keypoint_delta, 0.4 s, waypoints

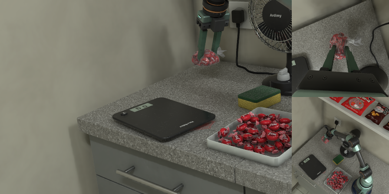R 134 377 1354, -17 94 31, 94 5 34, 30. Camera 466, -4 34 94, 99 11 0

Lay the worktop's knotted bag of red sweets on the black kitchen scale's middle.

R499498499505501502496500499
